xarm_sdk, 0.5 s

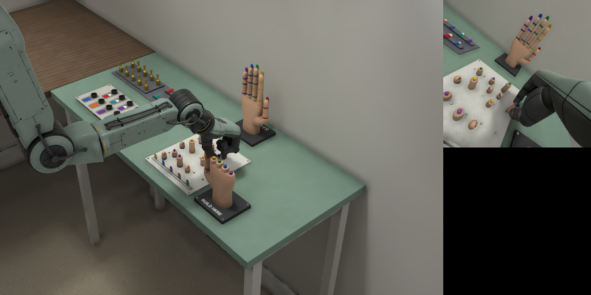R 592 113 56, 1 0 -100, 95 31 1, 1, tips 20 42 148, 22 73 150, 8 52 82, -13 48 73. Base. Camera 74 -1067 1066, 32 73 -60, 91 -41 0
arm.set_servo_cartesian([591.9, 113.0, 56.1, 179.7, 0.2, 107.8])
arm.set_gripper_position(9)
arm.move_thumb(19.8, 41.9, 148.1)
arm.move_index(21.5, 72.8, 149.5)
arm.move_middle(8.5, 51.5, 82.3)
arm.move_ring(-13.3, 48.4, 73.1)
base.move(0.0, 0.0, 0.0)

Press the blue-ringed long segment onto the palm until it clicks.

arm.set_servo_cartesian([591.8, 42.8, 140.1, 179.3, -0.2, 107.8])
arm.set_gripper_position(0)
arm.move_thumb(20.8, 55.3, 144.2)
arm.move_index(23.3, 60.3, 145.6)
arm.move_middle(8.5, 52.7, 76.7)
arm.move_ring(-13.3, 50.2, 68.1)
